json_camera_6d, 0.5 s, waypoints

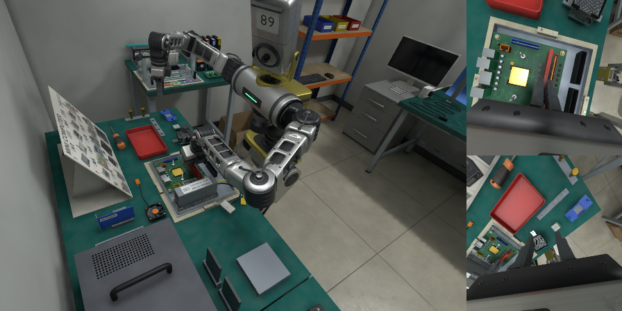R -312 -275 1123, -13 75 64, -3 -65 76, 41. L -168 26 1046, -34 44 83, 84 -26 48, 5. Base. Camera 777, 13 -75 -64
{"right": {"position": [-0.312, -0.275, 1.123], "rotation": [-0.991, -0.078, -0.112, -0.034, -0.653, 0.756], "gripper": 0.041}, "left": {"position": [-0.168, 0.026, 1.046], "rotation": [-0.430, -0.859, 0.278, 0.836, -0.262, 0.482], "gripper": 0.005}, "base": [0.000, 0.000, 0.000]}

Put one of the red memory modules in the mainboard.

{"right": {"position": [-0.314, -0.275, 1.124], "rotation": [-0.991, -0.076, -0.110, -0.034, -0.653, 0.756], "gripper": 0.041}, "left": {"position": [-0.172, 0.038, 1.060], "rotation": [-0.426, -0.864, 0.270, 0.837, -0.264, 0.479], "gripper": 0.000}, "base": [0.000, 0.000, 0.000]}
